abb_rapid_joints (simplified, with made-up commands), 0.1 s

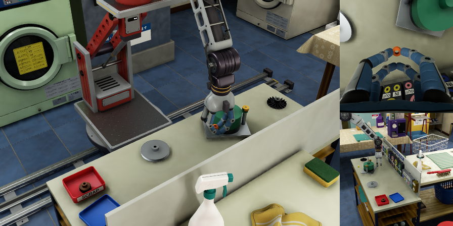R joints 8 71 69 0 39 -83, 860 -92 112, 1 0 -100, 26 97 1, 13, tips 18 -13 147, 18 16 147, -18 5 143, -18 -5 143. Torso joints 565. Base. Camera 1548 -766 911, -65 45 -61, 57 82 0
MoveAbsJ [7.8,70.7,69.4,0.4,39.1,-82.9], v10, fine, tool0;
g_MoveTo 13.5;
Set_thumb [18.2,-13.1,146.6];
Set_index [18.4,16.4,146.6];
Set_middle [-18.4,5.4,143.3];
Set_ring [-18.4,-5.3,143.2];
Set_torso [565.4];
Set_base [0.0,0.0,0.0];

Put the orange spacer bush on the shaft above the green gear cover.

MoveAbsJ [4.7,63.9,78.0,0.4,37.8,-79.9], v400, fine, tool0;
g_MoveTo 0.1;
Set_thumb [18.2,5.5,137.9];
Set_index [18.4,-10.7,133.7];
Set_middle [-18.4,-9.6,135.1];
Set_ring [-18.4,9.9,135.0];
